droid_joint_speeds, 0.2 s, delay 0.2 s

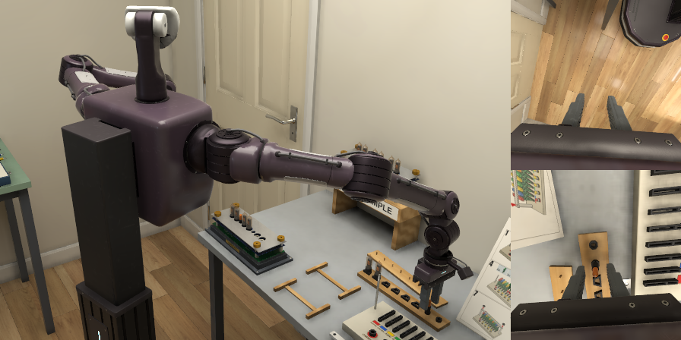R joints 90 70 -124 61 -59 16 12, 432 -599 851, 0 0 -100, -96 28 0, 34. L joints 120 71 -133 105 -74 5 -148, 428 391 963, 0 0 -100, -100 -1 0, 36. Torso joints 779. Base. Camera -716 -944 1741, 70 57 -42, 63 -77 1

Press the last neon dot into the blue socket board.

[-0.01, -0.02, 0.00, -0.03, 0.00, 0.02, 0.00, 0.69, 0.00, -0.01, 0.00, 0.00, 0.00, 0.00, 0.00, 0.68, 0.000, 0.000, 0.000, 0.00]
